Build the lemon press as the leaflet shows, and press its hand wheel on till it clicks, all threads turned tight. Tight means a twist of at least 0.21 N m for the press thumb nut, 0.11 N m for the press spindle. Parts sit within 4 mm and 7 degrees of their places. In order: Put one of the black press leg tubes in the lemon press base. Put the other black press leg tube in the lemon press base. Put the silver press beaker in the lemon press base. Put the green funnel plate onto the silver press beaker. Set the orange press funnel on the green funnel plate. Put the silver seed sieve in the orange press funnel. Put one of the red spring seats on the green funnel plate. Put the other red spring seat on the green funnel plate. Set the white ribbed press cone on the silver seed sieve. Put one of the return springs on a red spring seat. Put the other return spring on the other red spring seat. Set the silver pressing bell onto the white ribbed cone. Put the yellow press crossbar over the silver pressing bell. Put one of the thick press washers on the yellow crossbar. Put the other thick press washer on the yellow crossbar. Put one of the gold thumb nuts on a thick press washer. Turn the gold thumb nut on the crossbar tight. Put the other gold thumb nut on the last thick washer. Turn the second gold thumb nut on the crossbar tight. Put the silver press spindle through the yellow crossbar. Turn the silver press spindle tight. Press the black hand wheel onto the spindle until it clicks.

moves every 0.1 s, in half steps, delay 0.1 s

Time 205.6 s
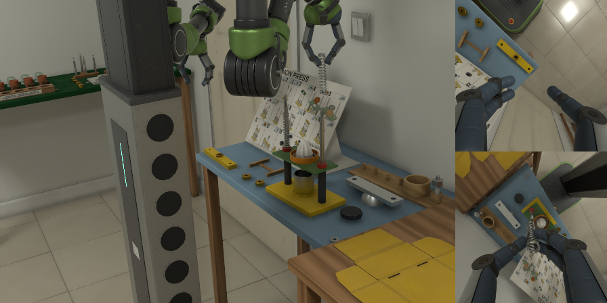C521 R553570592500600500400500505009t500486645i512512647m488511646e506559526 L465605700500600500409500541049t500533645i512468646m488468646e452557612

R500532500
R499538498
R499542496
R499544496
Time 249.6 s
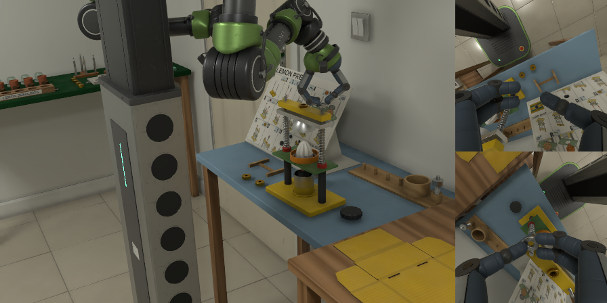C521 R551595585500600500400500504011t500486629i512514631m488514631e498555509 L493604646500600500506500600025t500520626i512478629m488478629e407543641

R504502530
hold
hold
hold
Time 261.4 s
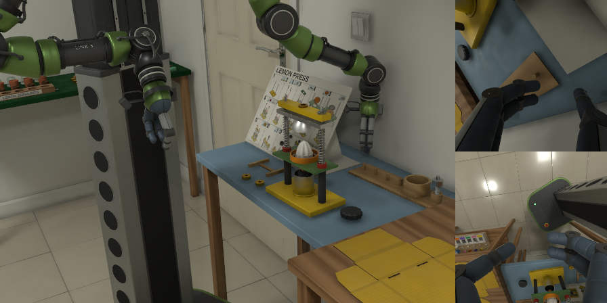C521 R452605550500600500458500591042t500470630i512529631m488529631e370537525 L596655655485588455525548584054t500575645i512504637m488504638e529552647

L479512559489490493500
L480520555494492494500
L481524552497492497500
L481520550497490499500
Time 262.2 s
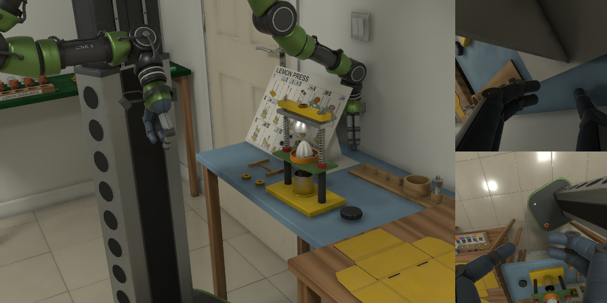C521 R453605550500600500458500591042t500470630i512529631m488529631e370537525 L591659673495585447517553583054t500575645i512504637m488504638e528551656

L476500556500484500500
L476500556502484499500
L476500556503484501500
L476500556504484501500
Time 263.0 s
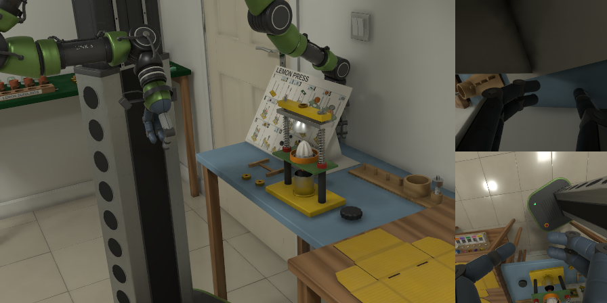C521 R452605550500600500458500591042t500470630i512529631m488529631e370537525 L583659691504586449502551586054t500575645i512504637m488504638e525551662

L475502559507486502500
L476502554507488502500
L478502549507490502500
L481502533
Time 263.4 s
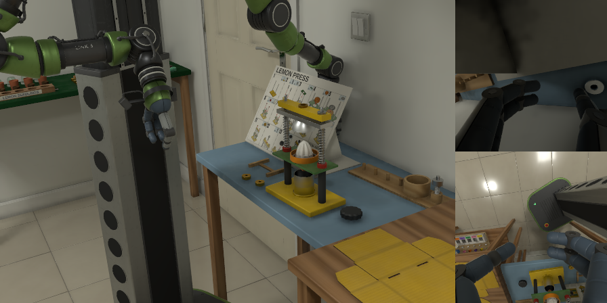C521 R452605550500600500458500591042t500470630i512529631m488529631e370537525 L580660700507588453495548588054t500575645i512504637m488504638e525550666

hold
hold
hold
hold
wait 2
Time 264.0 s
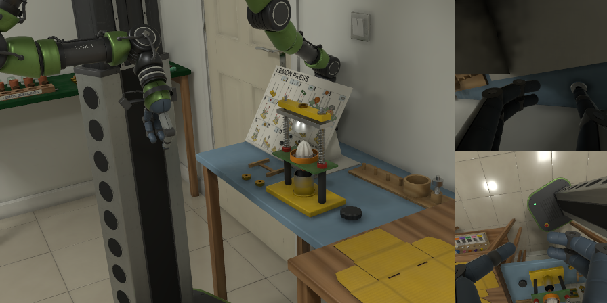C521 R452605550500600500458500591042t500470630i512529631m488529631e370537525 L578660704507589454493546588054t500575645i512504637m488504638e525549668

L499502498
L499506498
L499508496503500501500
L499508496
L499506496
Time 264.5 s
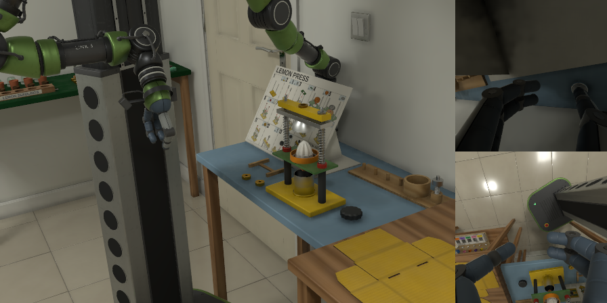C521 R452605550500600500458500591042t500470630i512529631m488529631e370537525 L578661703507589455493546589054t500575645i512504637m488504638e526549668

hold
hold
Lt500500501
hold
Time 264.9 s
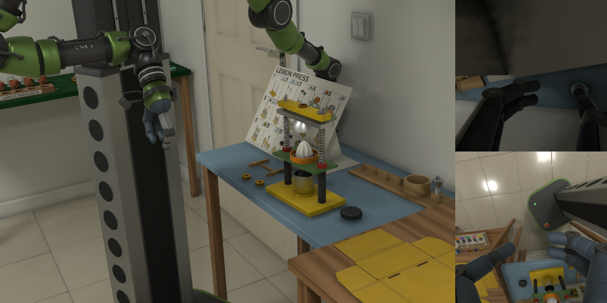C521 R452605550500600500458500591042t500470630i512529631m488529631e370537525 L578662703507589456492545589054t500575645i512504637m488504638e526549668

hold
hold
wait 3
L501502496
L503502489496502499500
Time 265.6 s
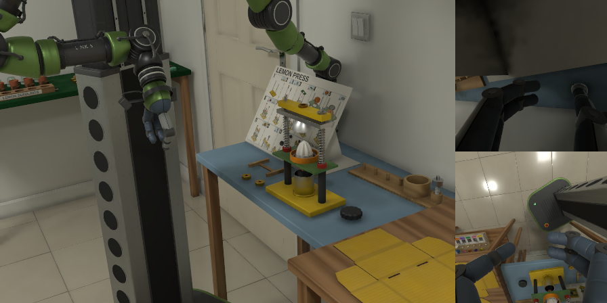C521 R452605550500600500458500591042t500470630i512529631m488529631e370537525 L578662703507590456492544589054t500575646i512504637m488504638e526549668

L508500479493504498500
L512500467493506498500t500499500
L514500460491508499500
L516500457491508499500
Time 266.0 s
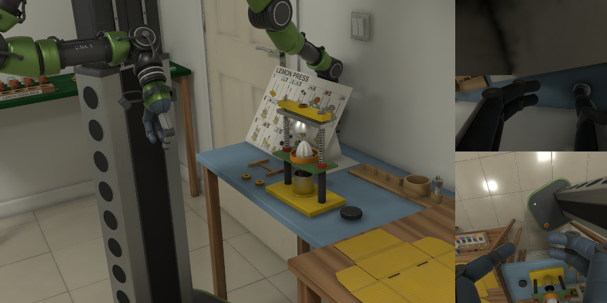C521 R452605550500600500458500591042t500470630i512529631m488529631e370537525 L579661701506589455494546589055t500576646i512504637m488504638e526549667

L516500457491508499500
L515502455493510498500
L515502455493510498500
L514502453493510498500
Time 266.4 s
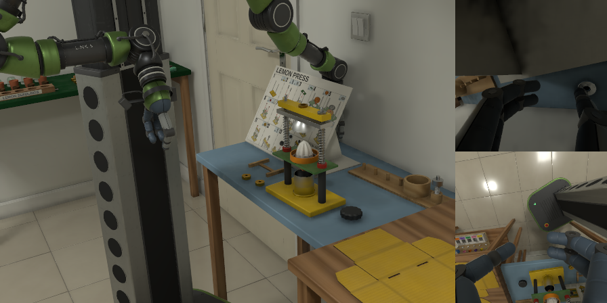C521 R452605550500600500458500591042t500470630i512529631m488529631e370537525 L582661695505588452498548588056t500576645i512504637m488504638e527550664

L514502453491510499500
L514502453491512499500
L515502455491512499500
L515502455494512500500
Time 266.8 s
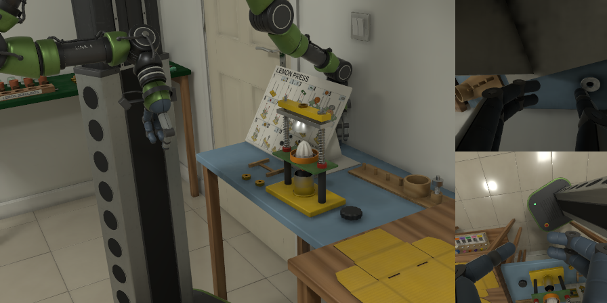C521 R452605550500600500458500591042t500470630i512529631m488529631e370537525 L585661687502587451504549587056t500577645i512504637m488504638e527551662

L517500455494512500500
L518498458496512499500
L516498457497512499500
L514500458499512498500
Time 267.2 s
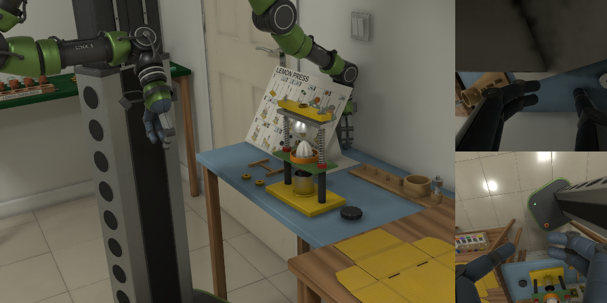C521 R453605550500600500458500591042t500470630i512529631m488529631e370537525 L587661681499586448509552585054t500575646i512504637m488504638e528551660

L514502458499512498500
L514504460500512500500
L516504459500512500500
L516504457500512500500
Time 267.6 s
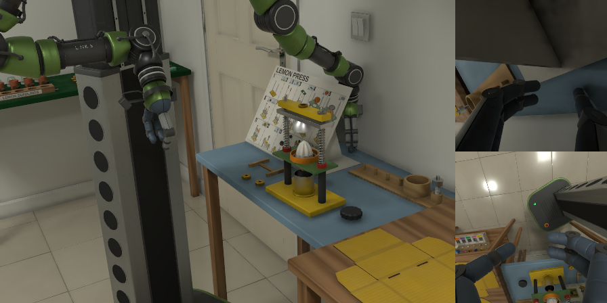C521 R452605550500600500458500591042t500470630i512529631m488529631e370537525 L590661674496586449516551584054t500575646i512504637m488504638e530550657

L516504457500512500500
L513502456500512500500
L513502456500512500500
L513502456500512500500
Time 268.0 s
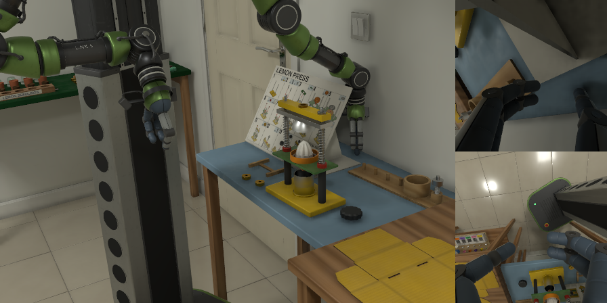C521 R452605550500600500458500591042t500470630i512529631m488529631e370537525 L593662667492586450522550584055t500575646i512504637m488504638e531550655

L513502456500512500500
L513502456501512502500
L513502456501512502500
L514502458501512502500
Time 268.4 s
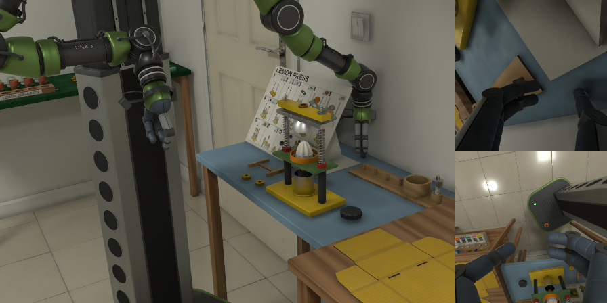C521 R452605550500600500458500591042t500470630i512529631m488529631e370537525 L595662660489587452527549583055t500575646i512504637m488504638e533550652

L516502457503512501500
L516502457503510501500
L514502460503510501500
L512502465503508501500
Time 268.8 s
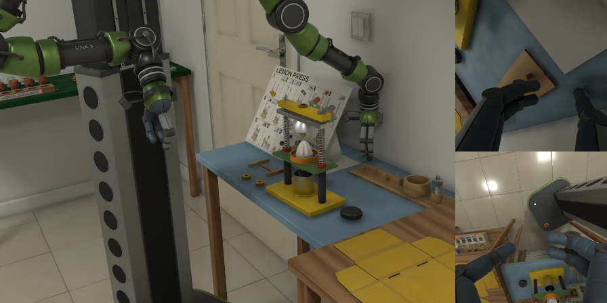C521 R452605550500600500458500591042t500470630i512529631m488529631e370537525 L598662653485588455532548582055t500575646i512504637m488504638e537549650

L508502474
hold
L500500494
hold
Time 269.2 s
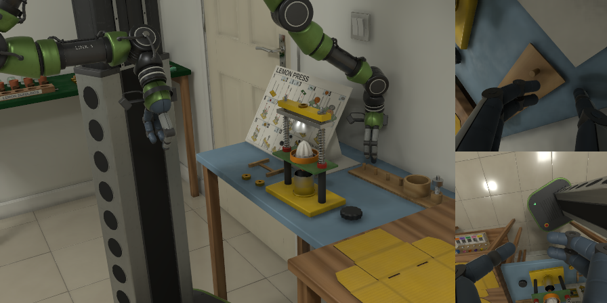C521 R452605550500600500458500591042t500470630i512529631m488529631e370537525 L600662650484589456534546582055t500575646i512504637m488504638e540547648

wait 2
Lt500496499
Lt500497498
hold
Lt500500499
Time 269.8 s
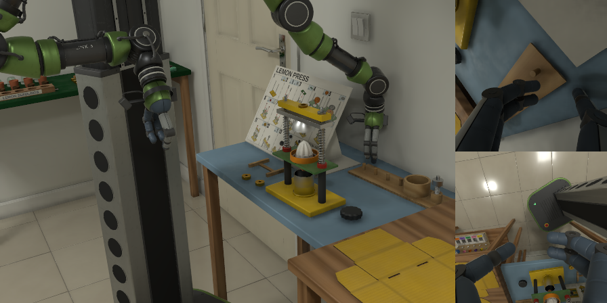C521 R452605550500600500458500591042t500470630i512529631m488529631e370537525 L600663649484588456534547582052t500572645i512504637m488504638e540547648

hold
hold
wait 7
L495490512491494497500
L493482525481486494500
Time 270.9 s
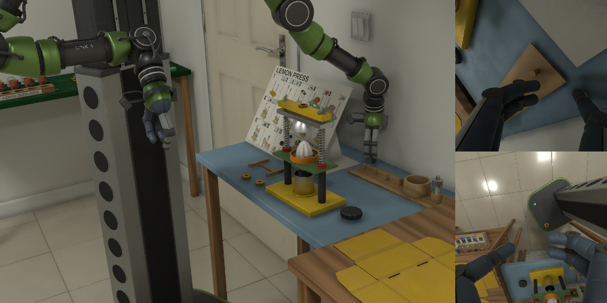C521 R453605550500600500458500591042t500470630i512529631m488529631e370537525 L600663649484588456534547581052t500572644i512504637m488504638e540547648

L488476542474478490500
L487474550471476488500
L482478554474478490500
L481482557479482492500
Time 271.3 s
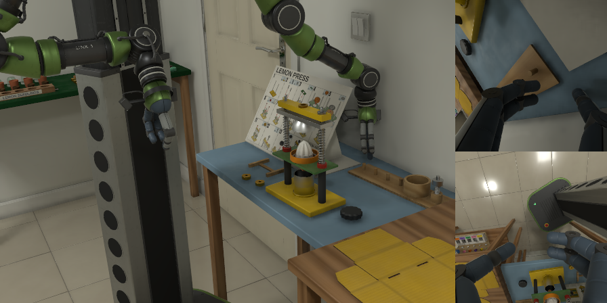C521 R453605550500600500458500591042t500470630i512529631m488529631e370537525 L599660654492583445528555578052t500572644i512504637m488504638e534550651

L476488556488486495500
L474492555494490500500
L471496554499492503500
L471498554499492504500
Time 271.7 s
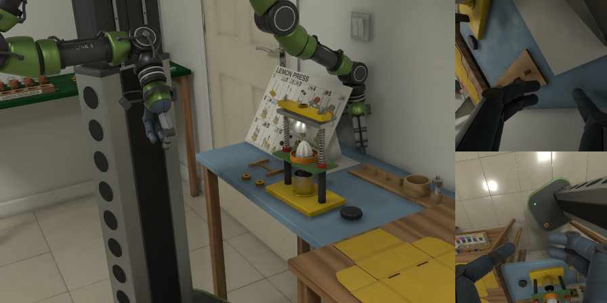C521 R452605550500600500458500591042t500470630i512529631m488529631e370537525 L595657664500577437523562575052t500572644i512504637m488504638e529551656

L469500554501492504500
L469498554501492502500
L469498554501492502500
L471498554501490502500
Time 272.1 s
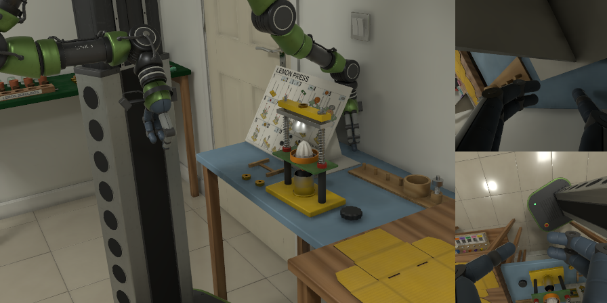C521 R452605550500600500458500591042t500470630i512529631m488529631e370537525 L590657673501577437518562576052t500572644i512504637m488504638e528551659

L471500554501490504500
L471500554501490504500
L471500554501490504500
L471498554501490502500
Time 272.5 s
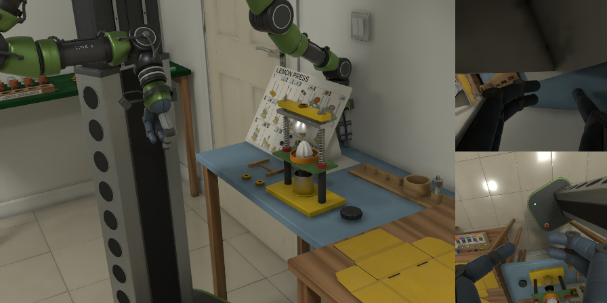C521 R452605550500600500458500591042t500470630i512529631m488529631e370537525 L586657681504578437513562577052t500572644i512504637m488504638e526551662

L472498549501490502500
L474498544501492502500
L481498531
hold
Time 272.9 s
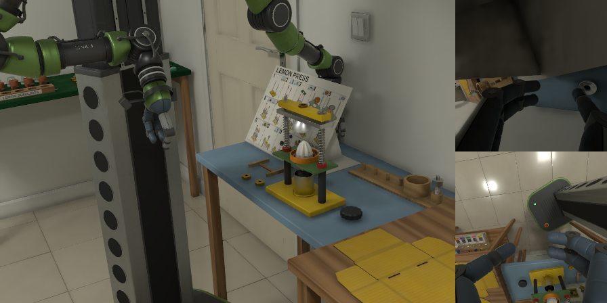C521 R452605550500600500458500591042t500470630i512529631m488529631e370537525 L582657688506578437509562578052t500572644i512504637m488504638e525550666

hold
hold
hold
L499504498500498500500
L499508498
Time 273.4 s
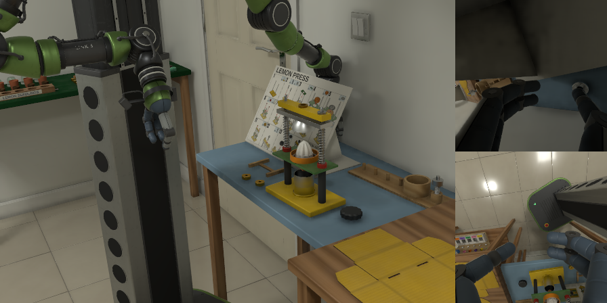C521 R452605550500600500458500591042t500470630i512529631m488529631e370537525 L581657691506578438508562578052t500572644i512504637m488504638e525550667

L501512497
L501512497
L502510499
hold
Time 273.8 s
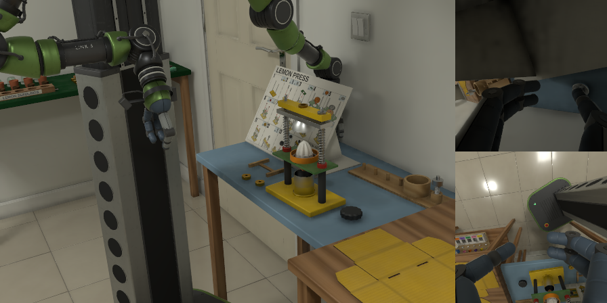C521 R452605550500600500458500591042t500470630i512529631m488529631e370537525 L581659690507578437507562578052t500572644i512504637m488504638e527548668

hold
L497502497498500501500
hold
hold
hold
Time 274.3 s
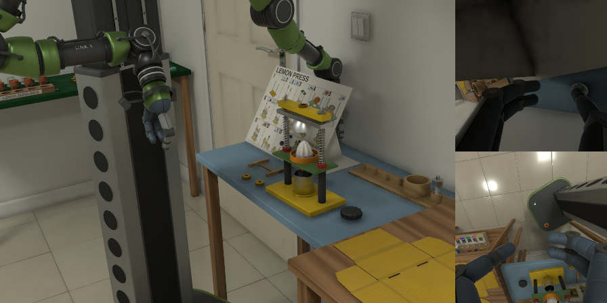C521 R452605550500600500458500591042t500470630i512529631m488529631e370537525 L582659691507578438507562578050t500571645i512504637m488504638e528548669

hold
L497500497
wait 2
L500500494
L506500486497502499500
L511500475497504499500
L514500466497506499500
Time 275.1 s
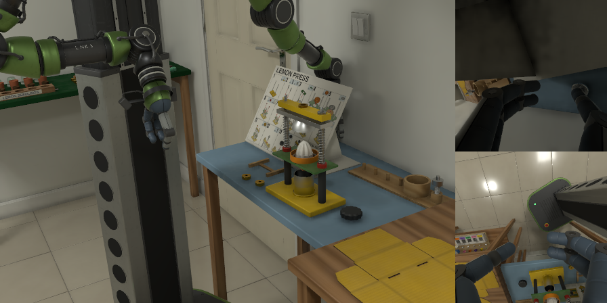C521 R452605550500600500458500591042t500470630i512529631m488529631e370537525 L582659690507578438507562578051t500571644i512504637m488504638e528548668

L517500461497506499500
L518500458497508499500
L518500458497508499500
L518500458497508499500
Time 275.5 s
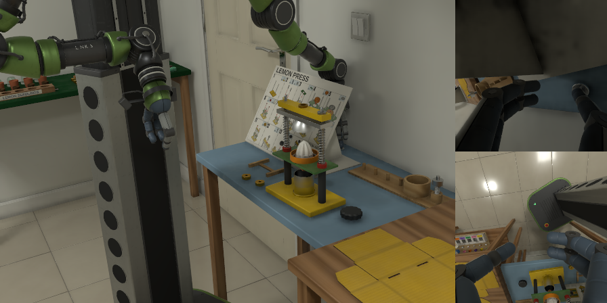C521 R452605550500600500458500591042t500470630i512529631m488529631e370537525 L585659685505578437510562578051t500572644i512504637m488504638e528549666

L517500461497506499500
L515500463499506496500
L512500471
hold
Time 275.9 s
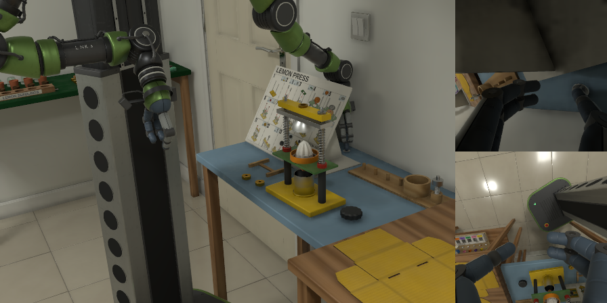C521 R452605550500600500458500591042t500470630i512529631m488529631e370537525 L588659679503578437514562577051t500572644i512504637m488504638e529549663

L503500491498502501500
Lt500499499
hold
Lt500498499
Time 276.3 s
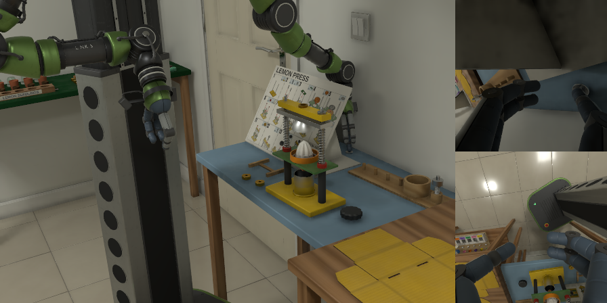C521 R452605550500600500458500591042t500470630i512529631m488529631e370537525 L589659677503578437515562577051t500572644i512504637m488504638e529549662

Lt500498499
L498500501t500498499
L499500498t500499499
L502500493499502498500
